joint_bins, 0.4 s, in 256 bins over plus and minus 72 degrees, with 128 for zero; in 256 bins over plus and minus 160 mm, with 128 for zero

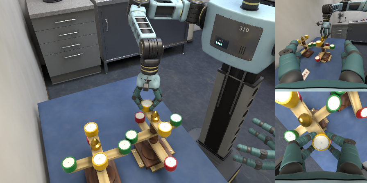R joints 102 31 -101 94 -86 73 -67, 528 -75 231, 18 13 -98, 63 -78 1, 22, tips 20 -19 129, 19 20 129, -19 21 130, -19 -21 130. L joints 24 52 -4 82 136 -87 8, 497 278 331, 16 -99 -7, -98 -15 -13, 112, tips 19 66 131, 19 -66 131, -19 -66 131, -19 66 131. Torso joints 739. Base. Camera 955 352 808, -51 -57 -65, -74 67 -1

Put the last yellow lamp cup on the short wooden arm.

128 128 128 128 128 128 128 47 129 108 137 128 160 146 128 162 147 128 95 147 128 128 128 128 128 128 128 255 128 128 128 128 128 128 128 128 128 128 128 128 128 128 128 128
